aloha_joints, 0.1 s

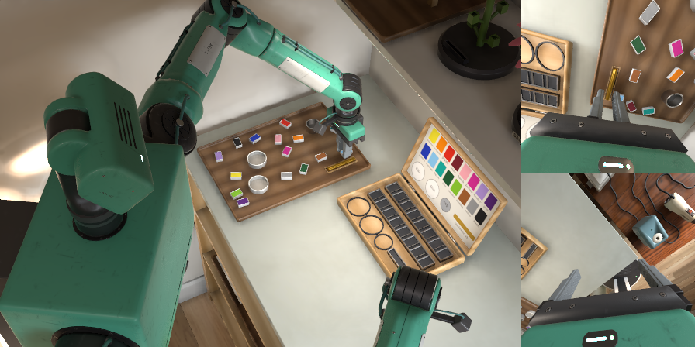R joints 62 10 -72 92 -117 103 -105, 541 51 237, 0 0 -100, 0 -100 0, 110. L joints 49 84 -87 82 93 -51 -148, 411 684 76, 1 -1 -100, -59 81 -2, 17. Torso joints 842. Camera 400 -592 1509, -11 63 -77, 99 12 -4
[0.853, 1.473, -1.516, 1.425, 1.618, -0.897, -2.584, 0.15, 1.090, 0.167, -1.251, 1.606, -2.050, 1.794, -1.834, 1.00, 0.842]

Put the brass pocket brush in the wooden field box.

[0.844, 1.461, -1.516, 1.407, 1.614, -0.892, -2.643, 0.15, 1.091, 0.167, -1.251, 1.606, -2.049, 1.794, -1.834, 1.00, 0.842]
